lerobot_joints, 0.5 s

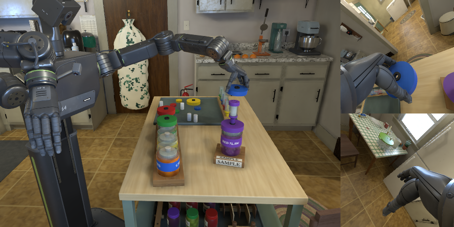R joints 156 54 -140 118 86 -81 88, 478 -308 1185, 0 0 -100, 79 -62 0, 81, tips 13 -10 103, 18 89 104, 3 90 105, -11 90 102, -24 88 86. L joints 116 47 -118 69 74 -76 73, 641 426 1118, 0 0 -100, -62 -78 0, 81, tips 12 11 103, 18 -88 105, 3 -87 106, -11 -83 102, -23 -81 89. Torso joints 746. Base. Camera 957 -576 1447, -51 77 -39, 84 54 -2
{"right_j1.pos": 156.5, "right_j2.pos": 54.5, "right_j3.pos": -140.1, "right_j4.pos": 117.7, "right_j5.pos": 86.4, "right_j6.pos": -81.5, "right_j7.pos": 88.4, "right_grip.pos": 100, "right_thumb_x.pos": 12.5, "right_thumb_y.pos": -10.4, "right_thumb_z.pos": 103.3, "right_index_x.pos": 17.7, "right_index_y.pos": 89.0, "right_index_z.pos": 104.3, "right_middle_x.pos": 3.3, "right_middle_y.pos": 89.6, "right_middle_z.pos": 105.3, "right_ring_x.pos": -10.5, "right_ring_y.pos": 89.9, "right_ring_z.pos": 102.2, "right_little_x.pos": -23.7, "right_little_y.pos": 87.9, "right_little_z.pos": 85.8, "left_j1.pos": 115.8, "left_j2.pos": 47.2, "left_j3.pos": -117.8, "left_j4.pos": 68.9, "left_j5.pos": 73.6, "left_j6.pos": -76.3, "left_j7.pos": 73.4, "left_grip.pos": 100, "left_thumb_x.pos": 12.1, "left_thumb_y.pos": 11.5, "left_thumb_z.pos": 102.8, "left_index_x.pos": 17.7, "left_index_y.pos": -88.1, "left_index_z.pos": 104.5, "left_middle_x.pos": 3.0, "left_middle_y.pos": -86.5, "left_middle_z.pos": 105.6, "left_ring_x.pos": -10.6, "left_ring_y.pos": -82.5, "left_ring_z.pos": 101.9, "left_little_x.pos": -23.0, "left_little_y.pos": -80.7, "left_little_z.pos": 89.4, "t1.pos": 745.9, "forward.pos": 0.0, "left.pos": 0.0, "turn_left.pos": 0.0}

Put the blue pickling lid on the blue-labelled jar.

{"right_j1.pos": 156.4, "right_j2.pos": 54.5, "right_j3.pos": -140.2, "right_j4.pos": 117.8, "right_j5.pos": 86.3, "right_j6.pos": -81.4, "right_j7.pos": 88.4, "right_grip.pos": 100, "right_thumb_x.pos": 12.5, "right_thumb_y.pos": -10.3, "right_thumb_z.pos": 103.3, "right_index_x.pos": 17.8, "right_index_y.pos": 89.0, "right_index_z.pos": 104.3, "right_middle_x.pos": 3.3, "right_middle_y.pos": 89.6, "right_middle_z.pos": 105.3, "right_ring_x.pos": -10.6, "right_ring_y.pos": 89.9, "right_ring_z.pos": 102.2, "right_little_x.pos": -23.7, "right_little_y.pos": 87.8, "right_little_z.pos": 85.8, "left_j1.pos": 127.3, "left_j2.pos": 45.2, "left_j3.pos": -122.9, "left_j4.pos": 92.8, "left_j5.pos": 78.6, "left_j6.pos": -76.2, "left_j7.pos": 80.2, "left_grip.pos": 88, "left_thumb_x.pos": 12.0, "left_thumb_y.pos": -3.1, "left_thumb_z.pos": 106.1, "left_index_x.pos": 16.5, "left_index_y.pos": -83.3, "left_index_z.pos": 105.5, "left_middle_x.pos": 3.1, "left_middle_y.pos": -82.0, "left_middle_z.pos": 105.3, "left_ring_x.pos": -9.7, "left_ring_y.pos": -81.6, "left_ring_z.pos": 102.1, "left_little_x.pos": -22.8, "left_little_y.pos": -80.8, "left_little_z.pos": 89.9, "t1.pos": 746.7, "forward.pos": 0.0, "left.pos": 0.0, "turn_left.pos": 0.0}
